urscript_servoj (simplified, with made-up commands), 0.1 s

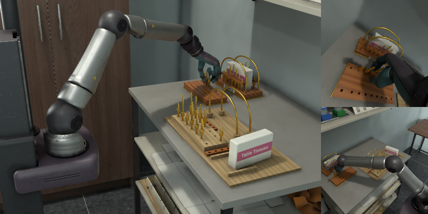R joints -35 44 -12 61 -20 46 48, 691 272 58, 2 -1 -100, 99 -17 2, 20, tips 15 30 124, 24 65 125, 6 65 125, -10 41 65, -22 39 58. Torso joints 503. Base. Camera -50 -1225 668, 30 86 -41, 94 -33 0
servoj([-0.6028, 0.7707, -0.2058, 1.0602, -0.3463, 0.8078, 0.8364])
rq_move(202)
set_thumb([0.015, 0.030, 0.124])
set_index([0.024, 0.065, 0.125])
set_middle([0.006, 0.065, 0.125])
set_ring([-0.010, 0.041, 0.065])
set_little([-0.022, 0.039, 0.058])
set_torso([0.503])
set_base([0.000, 0.000, 0.0000])

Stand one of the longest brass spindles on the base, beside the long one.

servoj([-0.5989, 0.7625, -0.2017, 1.0442, -0.3425, 0.8293, 0.8245])
rq_move(201)
set_index([0.024, 0.065, 0.126])
set_ring([-0.010, 0.040, 0.066])
set_little([-0.021, 0.039, 0.060])
